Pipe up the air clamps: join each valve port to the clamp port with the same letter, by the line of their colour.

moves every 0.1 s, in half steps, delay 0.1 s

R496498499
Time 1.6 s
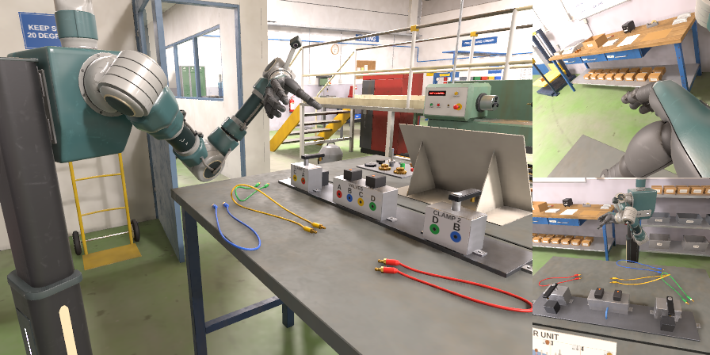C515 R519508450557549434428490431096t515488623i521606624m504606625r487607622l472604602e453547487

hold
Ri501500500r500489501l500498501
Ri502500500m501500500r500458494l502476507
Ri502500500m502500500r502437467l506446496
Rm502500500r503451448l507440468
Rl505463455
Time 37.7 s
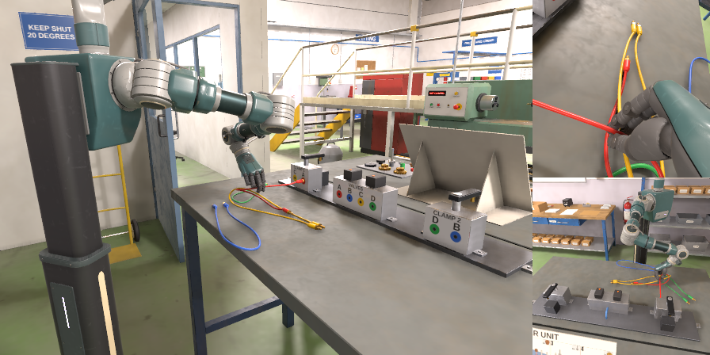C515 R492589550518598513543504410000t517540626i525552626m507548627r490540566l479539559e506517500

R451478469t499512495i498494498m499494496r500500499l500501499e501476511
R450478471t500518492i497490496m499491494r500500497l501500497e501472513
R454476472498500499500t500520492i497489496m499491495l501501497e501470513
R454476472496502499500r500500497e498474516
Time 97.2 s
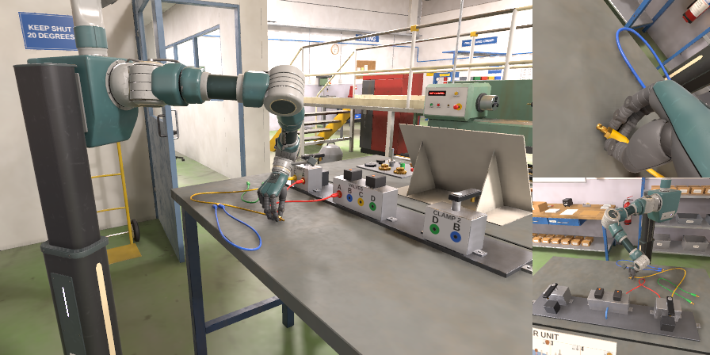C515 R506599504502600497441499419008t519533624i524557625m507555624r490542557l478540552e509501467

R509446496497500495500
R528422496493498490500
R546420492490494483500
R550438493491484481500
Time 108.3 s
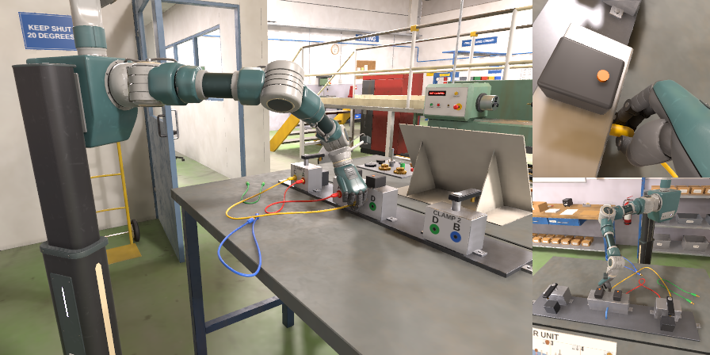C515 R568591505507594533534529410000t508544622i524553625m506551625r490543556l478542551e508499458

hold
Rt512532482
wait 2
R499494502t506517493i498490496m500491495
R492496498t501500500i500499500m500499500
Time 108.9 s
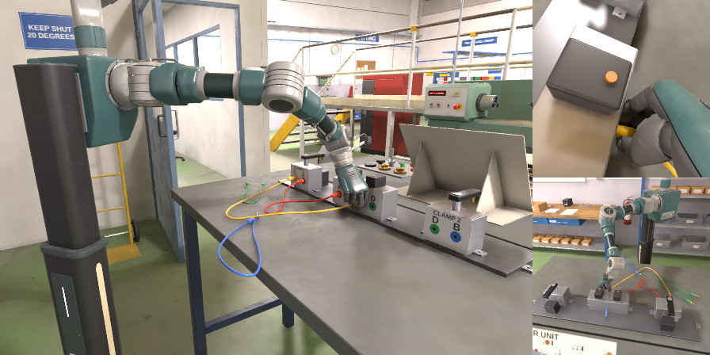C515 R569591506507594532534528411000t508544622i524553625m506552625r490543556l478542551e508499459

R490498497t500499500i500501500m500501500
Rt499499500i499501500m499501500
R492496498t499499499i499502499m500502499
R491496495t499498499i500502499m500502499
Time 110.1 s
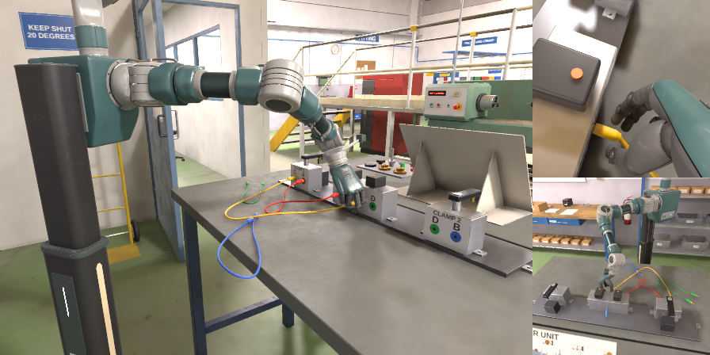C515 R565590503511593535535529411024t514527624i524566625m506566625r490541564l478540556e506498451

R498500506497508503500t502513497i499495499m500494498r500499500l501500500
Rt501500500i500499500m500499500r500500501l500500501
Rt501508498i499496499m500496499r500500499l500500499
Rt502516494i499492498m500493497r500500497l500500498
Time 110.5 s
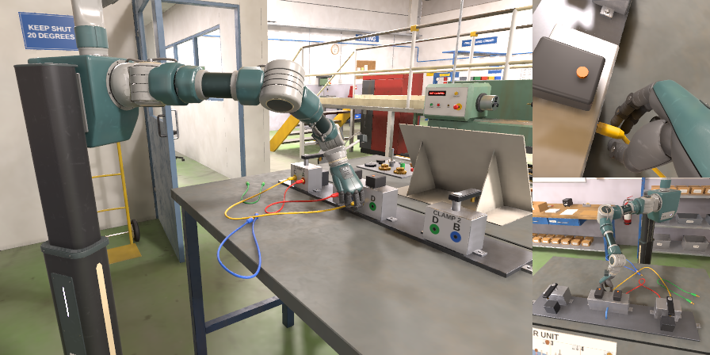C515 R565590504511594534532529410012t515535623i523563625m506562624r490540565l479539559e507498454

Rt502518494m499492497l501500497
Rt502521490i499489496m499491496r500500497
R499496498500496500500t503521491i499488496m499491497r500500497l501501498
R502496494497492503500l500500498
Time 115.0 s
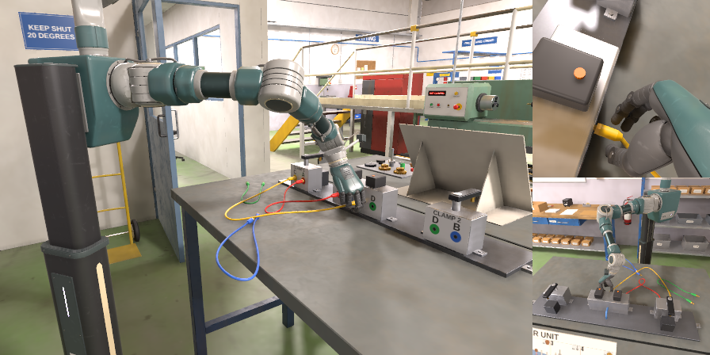C515 R565590503511593535536529411022t515528624i524566625m506565625r490540566l479539559e506498451

Rt500501500i500498500m500498500r500500501l500499500
R496498499t500504500i500497500m500496500r500500501
Rt499501501i501497501m500497501l500500501
Rt500503500i500496500m500496500
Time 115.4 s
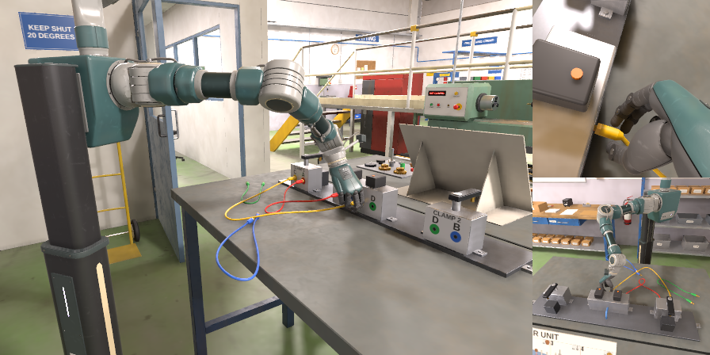C515 R565590504514593535532529410015t515532624i523563625m506562625r490540566l479539559e507498452

Rt500504500i500496500m500496500
Rt500504500i500495500m500495500
Rt500499500i500496500m500496500
Ri500495500m500495500
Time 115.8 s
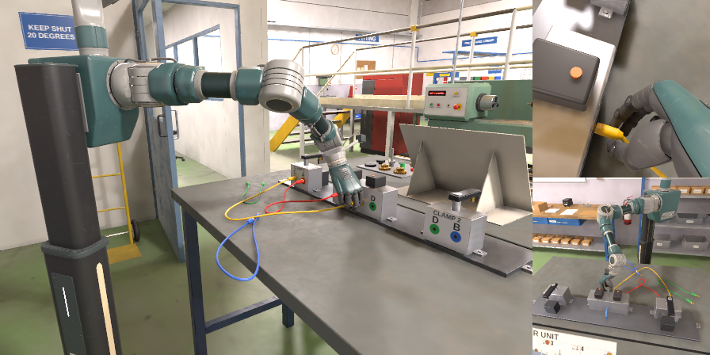C515 R565590504513593535532529410009t515534625i524558625m506557625r490540567l479539560e507498452

Ri500500499m500495500
Rt500503499i499498499m500499499
Rt501515495i498493497m500496497r500500498l500500498
Rt503525491i498488496m499492495r500500497l501500497
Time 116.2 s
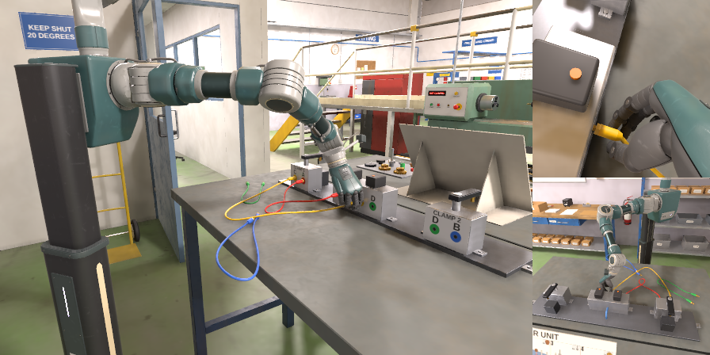C515 R565590503513593535532529410007t515533624i524557625m506552625r490540567l479539560e507498452

Rt503521492i498489496m499493496r500500497
R499496498498496501500t503519493r500500497l501501497
R501494496496492505500t502511497i498493498m501498500r500500497
R503492497496490507500t503510497i498493498m501499500r500500497l500500498
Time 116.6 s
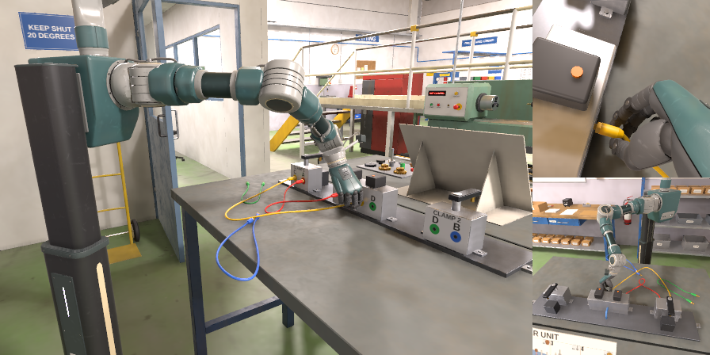C515 R565590504513593534533529410000t514540622i524555625m505549622r490540563l479539557e507498453

Rt503514495i498491497m500497499r500500497l500500498
Rt504518493i498488495m499495497l500500498
Rt504521492i498487495m499493497r500501497l500501498
Rt504523490i497486494m500492496l500501498
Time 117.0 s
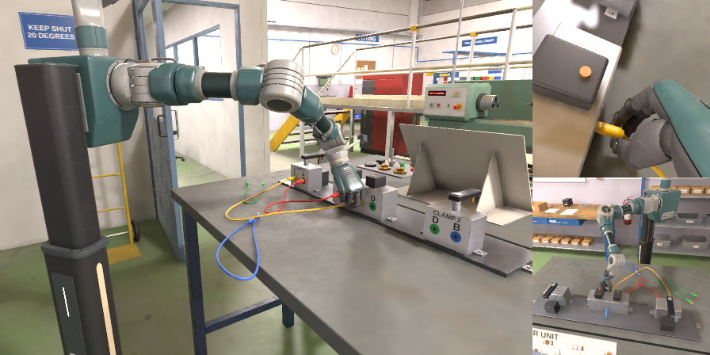C515 R565590503508594533536528411000t513539623i523555625m505549623r490540560l479540554e507498453

Rt505525488i497484493m500492495r500501498
Rt505525488m500492495l500501499
R500498500t507536479i495478490m498486491r499501499
R499500502t508540474i492476488m497484489
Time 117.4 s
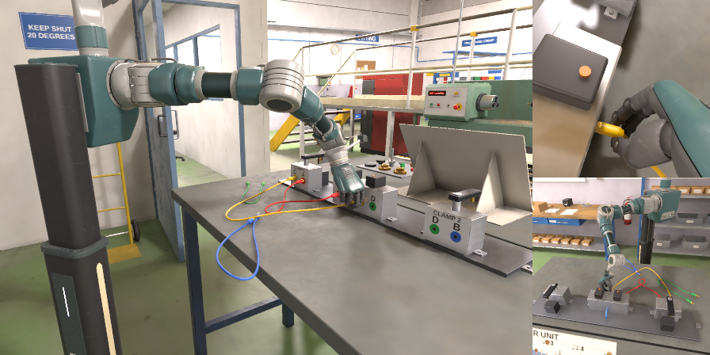C515 R565590503508594533535528411000t513540623i526555625m507548623r490541557l478541552e507498453

R501502502t508541474r499501499
R503500505i494475487m498483489r500501499
R507498506
R510496509m498483489
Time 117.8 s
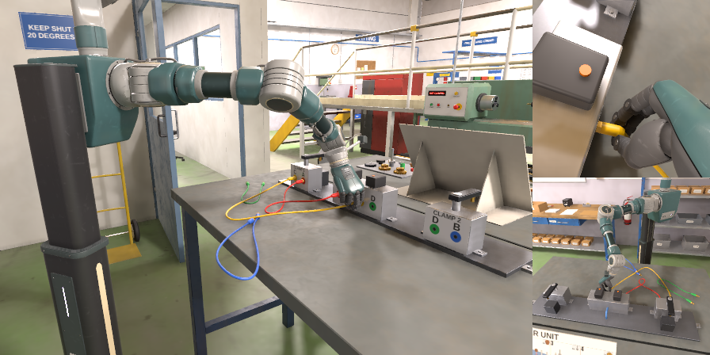C515 R565591503508594533535528411000t513542622i524554625m506548622r490542556l478542551e507498454

R511496512
R515494515
R517494515t509540474
R520494518
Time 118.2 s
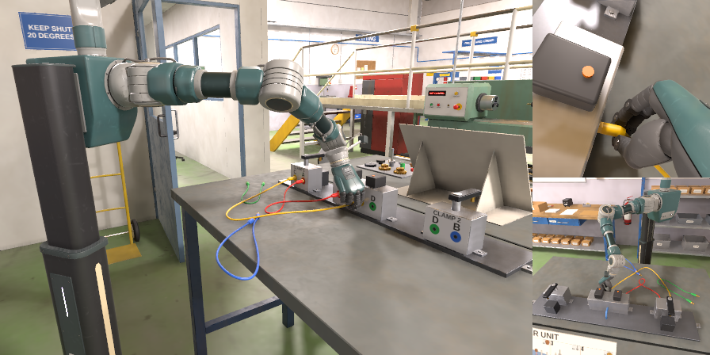C515 R566591503508594532535528410000t512542622i523554625m506548622r490543556l478542551e507498456

R523494521
R524494524
R526492524
R524490519
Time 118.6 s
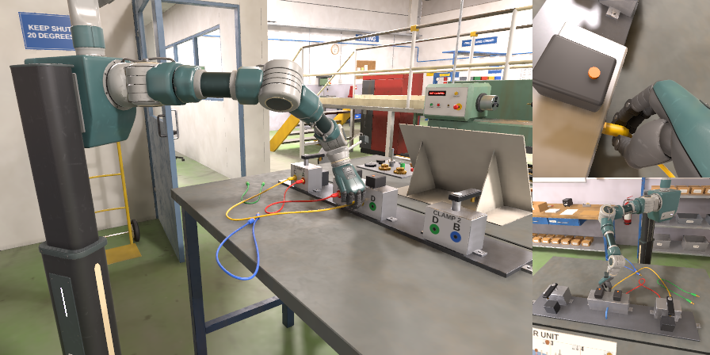C515 R568591505507594532535528411000t514543622i523553625m506547622r490543556l478542551e508499459

R517486515
R513484512
hold
hold
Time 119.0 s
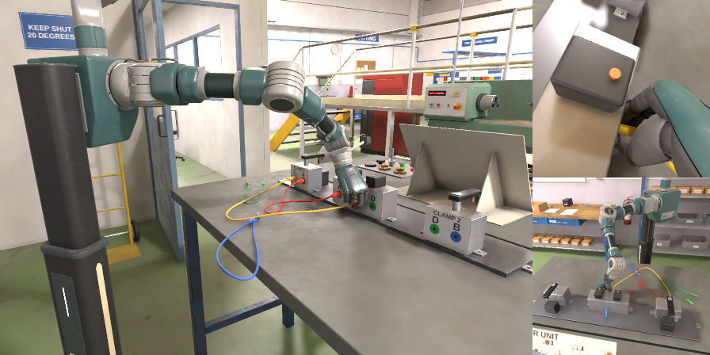C515 R569592506507594532535528410000t514544622i523552625m506547622r490543556l478542551e508499460

R501490502t504521490i498487495m499491495
R492496498t501500500i500499500m500499500
R490496497t499499500i500501500m500501500
R492496498t498500499i499501499m499501499
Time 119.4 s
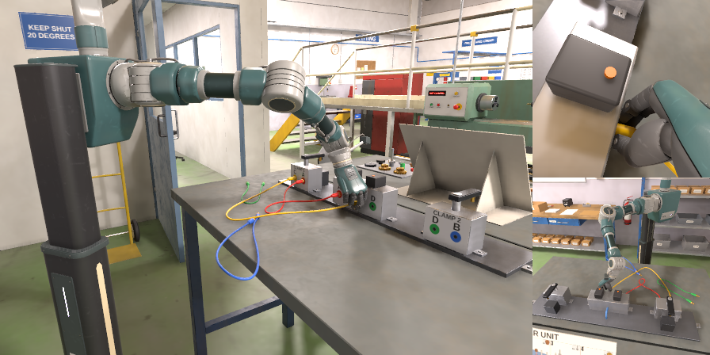C515 R568592506508594533535528411000t515541623i523554626m507548623r490543556l478542551e508498459

R492496498t499500499i499502499m500502499
R491494495t499499500i499502500m500503500
R483488487504502495500t499491501i500509500m500511502r500499502l500499501
R479484479505502491500t500489501i501513500m500514502r500498506l501497503
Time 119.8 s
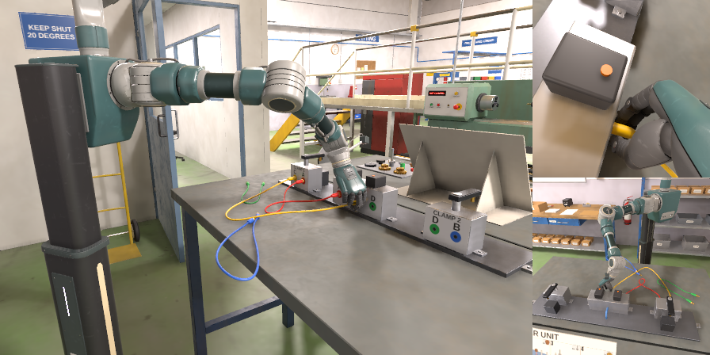C515 R567591506508594533536528411000t515540622i522557625m506551623r490543556l478542551e508498457

R482488482t500490501i501509500m500512502l501498505
R490494491i501503500
Rt500497501m500503501r500500502l500500502
Rr500500502l500500502
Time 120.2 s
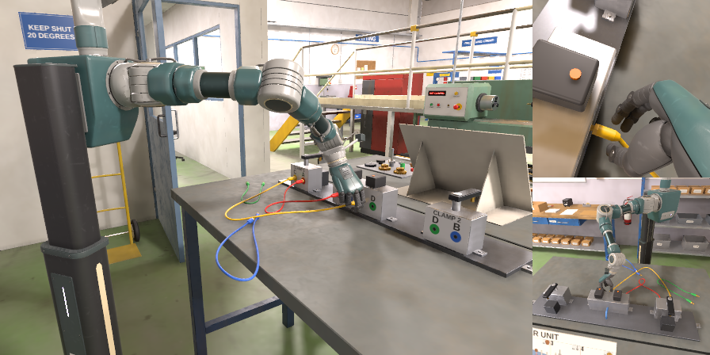C515 R565590503512593535536529411022t515529624i524567625m506565625r490541562l479539556e506498451

Rr500500502
Rr500500502l500500502
R498498499502502501500t500504500i500497500m500496500r500500502l500500502
R499502502502506501500
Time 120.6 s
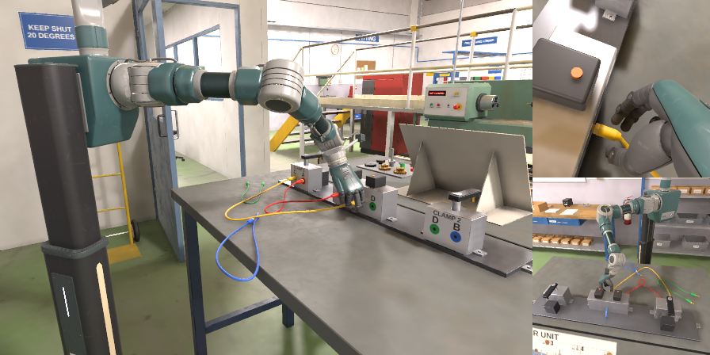C515 R565590503512593535535529411022t515528624i524566625m506565625r490541565l478539559e506498451

R501502504502508501500t500505500i500496500m500495500
Rt500504500i500496500m500495500
Rt500504500i500496500m500495500
Rt500504500i500496500m500494500
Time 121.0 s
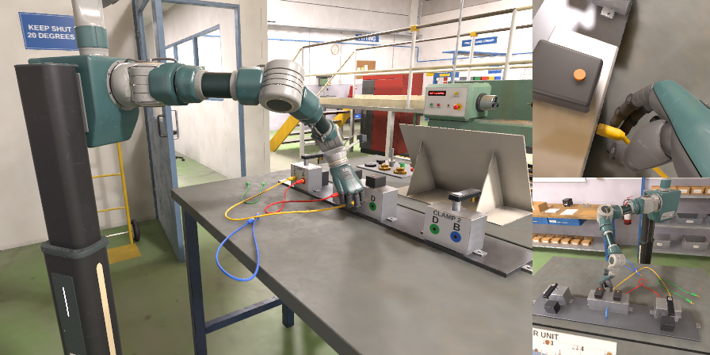C515 R566590504513593535532530410012t515533624i524561625m506559626r490541566l478539559e507498453

Rt500504500i500496500m500494500
Rt500499500i500496501m500494500
Ri500496500
Rt501511496i499496498m500496497r500500499l501500499
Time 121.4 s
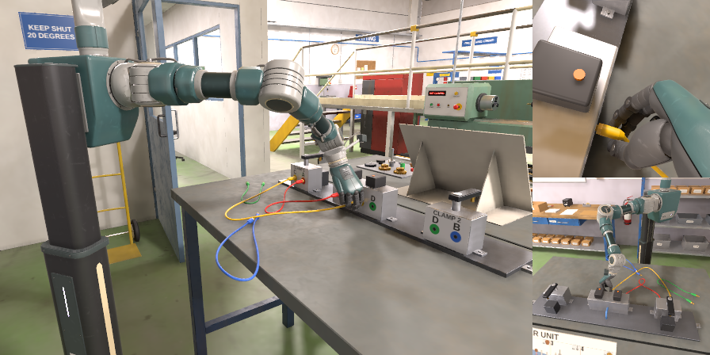C515 R566590504513593535532530410006t515533625i524557626m506552626r490541566l478539559e507498452

Rt502520494i498494497m499494496r500500497l501500497
R496498499t502516495i499496498m499497497
R497496497497498503500t502515495i499494498m500496498r500500497l501500497
R499496496496492507500t502517494i499492497m500494497r500500497l501501498
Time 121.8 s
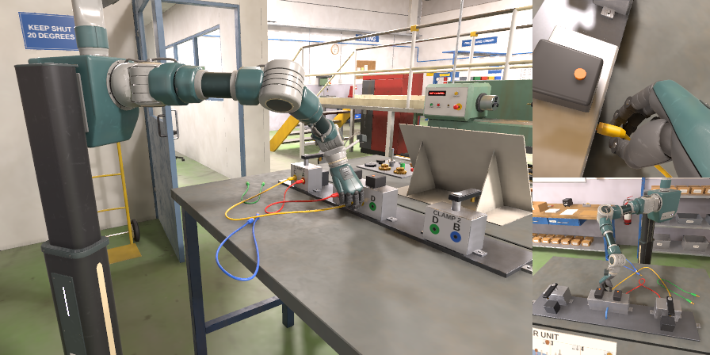C515 R566590504513593535532530410000t515539624i524557625m506550624r490541563l479539557e507498453

R501494496496490507500t502518493i498491497l501501498
Rt503519492i498490496m499493496r500500497l500500498
Rt503519492l500500498
Rt503522491i498489496m499491496r500501497l500500498
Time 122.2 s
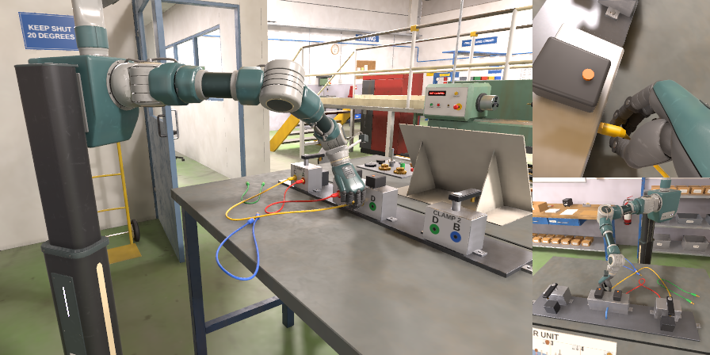C515 R566590504507594534535529411000t514539623i524557625m506550624r490541560l479540554e507498453

Rt504524489i497487495m499490495l500501498
R498500499t506536479i496481491m499484490
R498504501t508542474i495477489m499482488r499501499l500501499
R497502503t508541473l500501499
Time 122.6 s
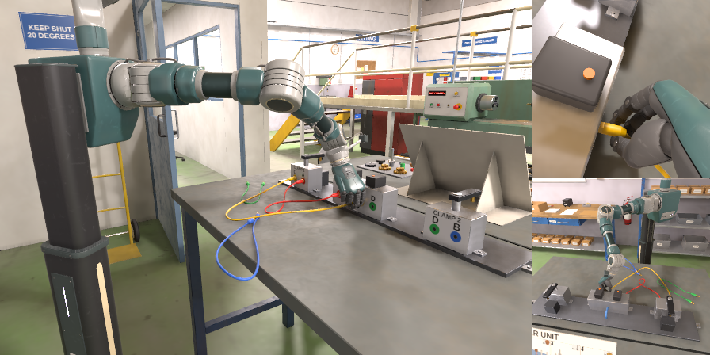C515 R566590504507594534535529411000t514541623i525556625m505548623r490541557l479541552e507498454

R501500504t507540474r500501499
R505498505m498483489r500501499
R509496507
R510496507
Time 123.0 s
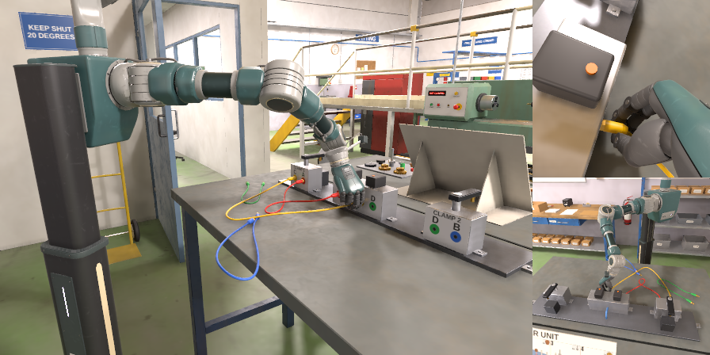C515 R566591504507594533535529411000t515544622i525556625m506547622r490543556l478542551e507498455

R514494510i494477489
R516494511
R517494513
R518492516t507539474
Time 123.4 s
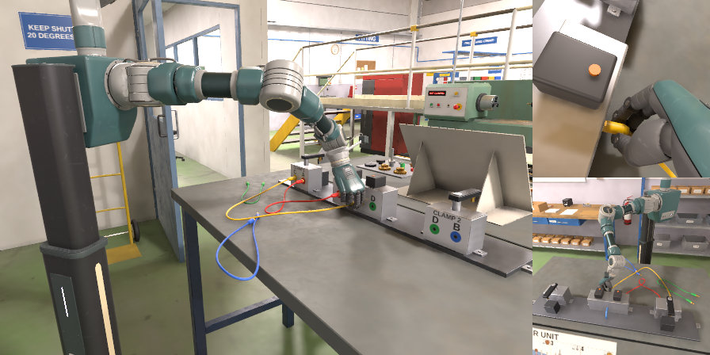C515 R566591505507594533535529411000t515544622i524555625m506546622r490543556l478542551e508498457

R520490516
R518488516i495479489
R518486516i495479489m498483489
R518486516
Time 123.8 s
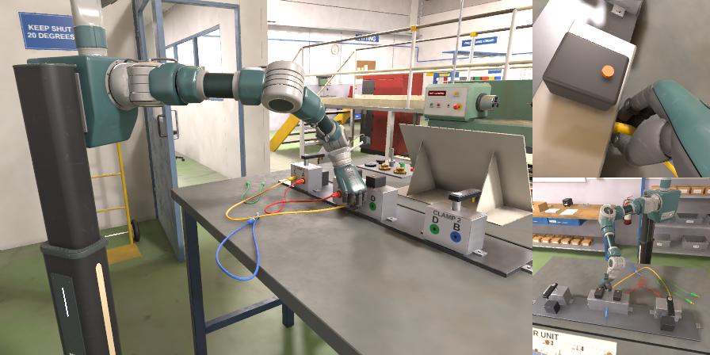C515 R568592506507594533535528411000t515544622i523553624m506546622r490543556l478542551e508499459

R522486517
hold
hold
hold
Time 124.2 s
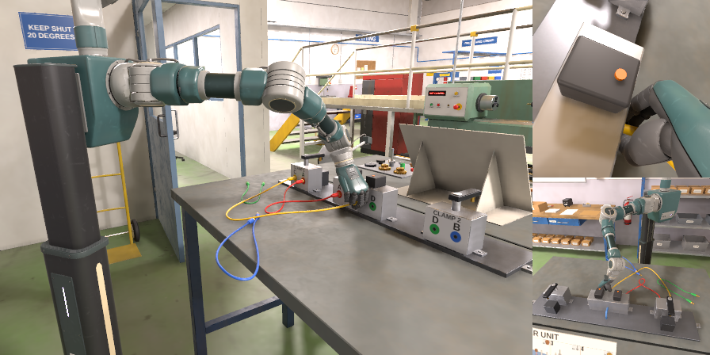C515 R570592507507594533535528411000t515545622i522552624m506546622r490543556l478542551e509499461

R501490504t503522490i498489496m499491495
R492498498t499500500i500499500m500499500
R490498497t500499500i500501500m500501500
R492498498t499499499i500501499m500501499
Rt499499499i500501499m500502499
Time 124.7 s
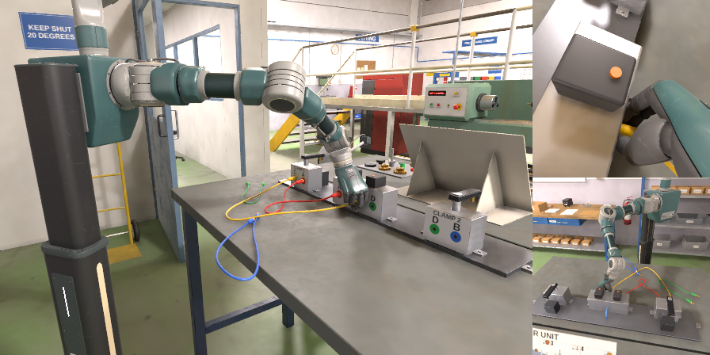C515 R569592507508594534535529411000t516542623i523554625m506547623r490543556l478542551e508499459

R491496495t499498500i500502500m500503500
R482488482503502497500t499491501i500510501m500513502r500499502l500499503
R475482472504502493500t499488502i501514501m500515503r500498506
R480484476504502493500t499489502i501510501m500513502r500500505l501498506
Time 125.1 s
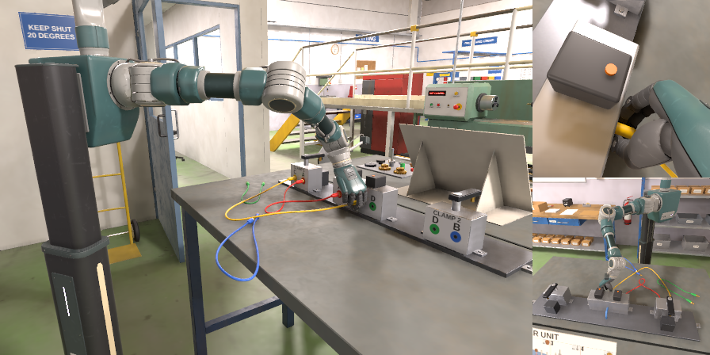C515 R568592506508594534535529411002t516539622i523558625m506553623r490542557l478541551e508498456

Rt500493501i501502500r500499503l501499504
Rt500496500r500500502l500500503
R498500501t500498500m500501500r500500502l500500502
Rt500501500i500501500r500499504l500499503
